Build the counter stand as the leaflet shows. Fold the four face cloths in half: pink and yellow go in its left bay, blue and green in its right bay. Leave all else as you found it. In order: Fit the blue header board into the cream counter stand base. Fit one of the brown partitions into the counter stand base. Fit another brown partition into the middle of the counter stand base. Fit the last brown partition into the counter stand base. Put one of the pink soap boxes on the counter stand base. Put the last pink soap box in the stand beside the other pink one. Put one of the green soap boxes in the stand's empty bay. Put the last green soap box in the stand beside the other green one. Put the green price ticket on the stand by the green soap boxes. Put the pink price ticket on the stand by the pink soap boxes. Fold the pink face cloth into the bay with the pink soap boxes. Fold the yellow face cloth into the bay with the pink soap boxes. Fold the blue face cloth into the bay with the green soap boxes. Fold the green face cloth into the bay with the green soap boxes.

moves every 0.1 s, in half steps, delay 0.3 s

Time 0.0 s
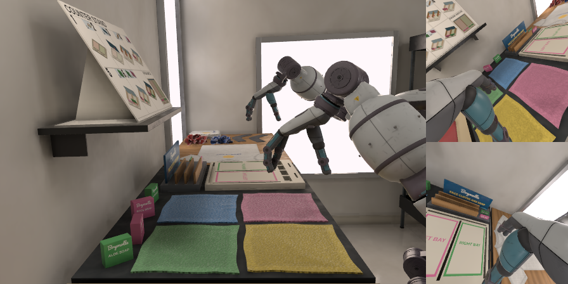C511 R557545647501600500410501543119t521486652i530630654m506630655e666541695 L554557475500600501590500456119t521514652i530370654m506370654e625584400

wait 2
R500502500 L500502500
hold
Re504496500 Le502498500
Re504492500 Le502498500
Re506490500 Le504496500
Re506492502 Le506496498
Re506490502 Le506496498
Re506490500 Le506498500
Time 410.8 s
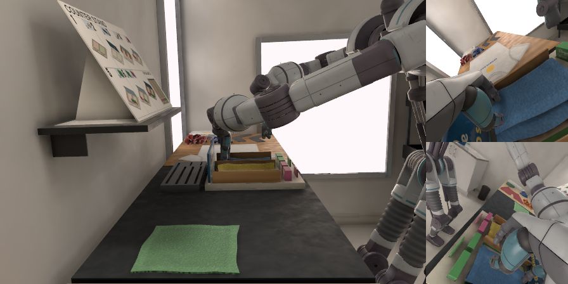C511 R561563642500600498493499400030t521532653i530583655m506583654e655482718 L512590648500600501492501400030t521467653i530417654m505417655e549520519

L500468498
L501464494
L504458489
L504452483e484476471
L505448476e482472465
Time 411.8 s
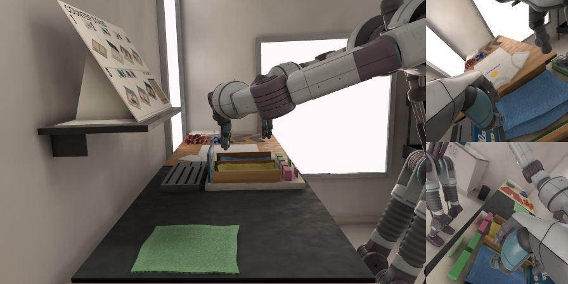C511 R561562642500600498493498400030t521532653i530583655m506583654e655482718 L513571643499600501492501400030t521467653i530417654m505417655e543510509

L503476487
L501488494
L500496498
hold
hold
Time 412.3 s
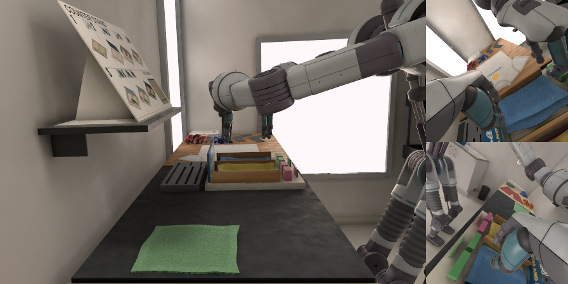C511 R561563642500600498493498400030t521532653i530583655m506583654e655482718 L515562638499600501492501400030t521467653i530417654m505417655e541507504

hold
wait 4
R498508500 L500508502
R494518501 L503518505
R490530502 L504532511
R489538504 L505538515
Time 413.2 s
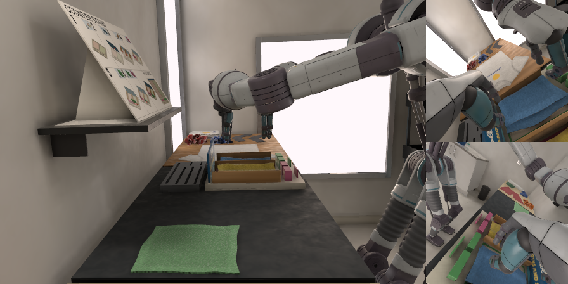C511 R561563642500600499493499400030t521532653i530583655m506583654e655482718 L515562638500600501492501400030t521467653i530417654m505417655e542507504

R489542504 L505542515e507514515
R489544504 L505542515
R488542503 L505540515
R486542503e481514496 L505544515
R486540503 L503544516
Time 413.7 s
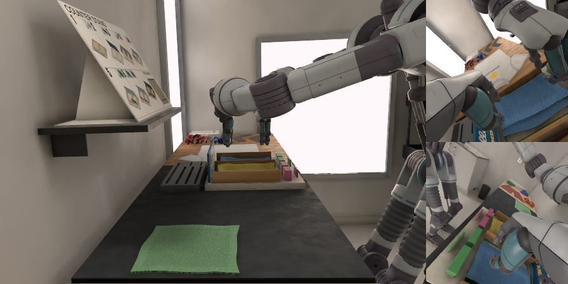C511 R558572643500600498493498400030t521532653i530583655m506583654e652487717 L516571641500600501492501400030t521467653i530417654m505417655e543511508

R486540503 L505542515
R489542504 L505542515
R489542504 L505540515
R490538502 L505538513
R494532501 L504534509
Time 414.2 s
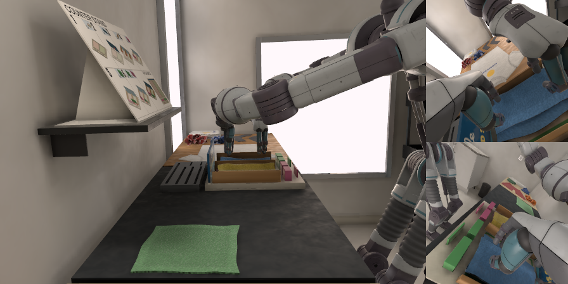C511 R555583644500600498493498400030t521532653i530583655m506583654e647491716 L517582645500600501492501400030t521467653i530417654m505417655e546517513

R496522501 L501526504
R500516500 L502520500e502504502
R502514500 L502516500
R500512500 L500512500
R500512500 L500512500
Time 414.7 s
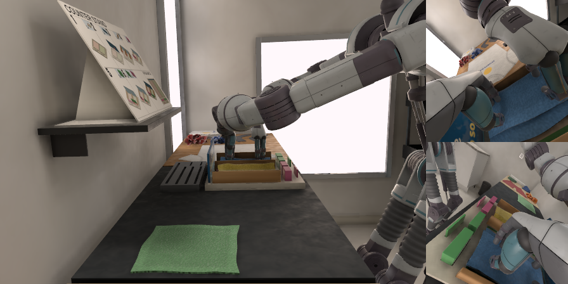C511 R553590644500600498493498400030t521532653i530583655m506583654e645495715 L518590647500600501492501400030t521467653i530417654m505417655e549521516

R500508500 L498508500
R500506500 L498506500
R500504500 L500506500
R500504500
L500504500m500500499
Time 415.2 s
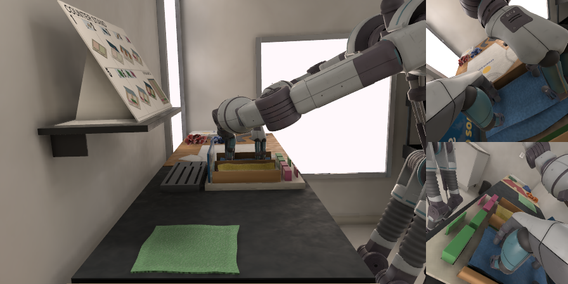C511 R553593644500600498493499400030t521532653i530583655m506583654e645496715 L518592647500600501493501400030t521467653i530417654m505417655e549522516

hold
Lm501500500
Rt500501500
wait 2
Lt501500500
Rt500500501 L500502498
